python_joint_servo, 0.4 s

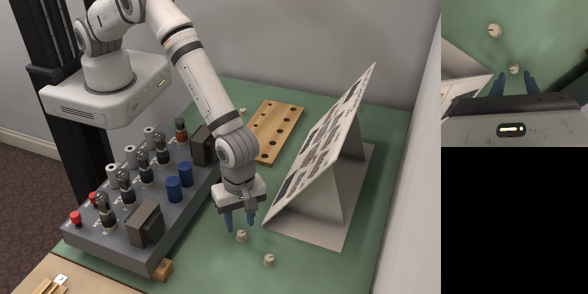R joints 28 56 78 0 47 17, 630 -307 49, 0 -1 -100, -71 -70 0, 40. Torso joints 534. Base. Camera 902 -896 795, -36 69 -62, 90 42 -6
arm.servo_j([0.492, 0.970, 1.356, -0.007, 0.814, 0.304])
arm.gripper.move(0.040)
torso.move(0.534)
base.move(0.000, 0.000, 0.000)

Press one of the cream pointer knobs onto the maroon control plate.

arm.servo_j([0.492, 0.974, 1.347, -0.007, 0.820, 0.391])
